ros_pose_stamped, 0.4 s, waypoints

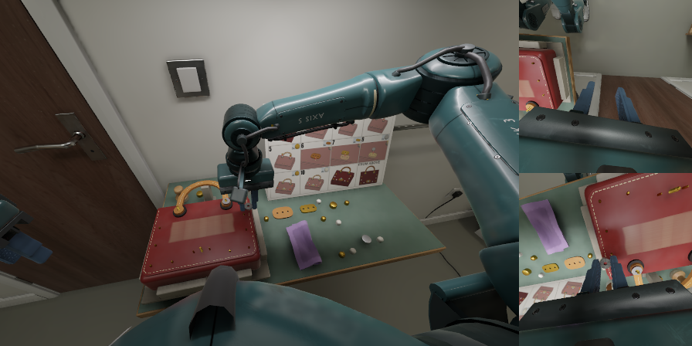R 384 -35 122, -1 -1 -100, -1 100 -1, 18. L 306 350 173, 1 1 -100, 16 99 1, 39. Base. Head -10 43. Camera 111 -14 481, 72 -13 -68, -18 -98 0
right_pose: {position: {x: 0.3843, y: -0.0349, z: 0.1218}, orientation: {x: 0.005, y: -1.000, z: 0.004, w: 0.003}}
right_gripper: {position: 0.0185}
left_pose: {position: {x: 0.3064, y: 0.3498, z: 0.1726}, orientation: {x: 0.079, y: 0.997, z: 0.004, w: 0.003}}
left_gripper: {position: 0.0386}
base: {forward: 0.0000, left: 0.0000, turn_left: 0.000}
head: {pan: -0.176, tilt: 0.751}

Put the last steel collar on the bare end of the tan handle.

right_pose: {position: {x: 0.4079, y: 0.0865, z: 0.1404}, orientation: {x: 0.005, y: -1.000, z: 0.002, w: 0.001}}
right_gripper: {position: 0.0000}
left_pose: {position: {x: 0.3064, y: 0.3501, z: 0.1726}, orientation: {x: 0.079, y: 0.997, z: 0.003, w: 0.003}}
base: {forward: -0.0001, left: -0.0001, turn_left: 0.000}
